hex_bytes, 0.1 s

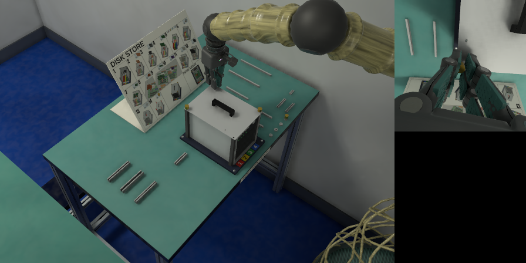R 61 1000 1064, -1 100 0, -79 0 -62, 9. Base. Camera 1187, 0 77 64, 100 0 0

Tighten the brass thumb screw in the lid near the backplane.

8008008007FA80779CEEB800800800
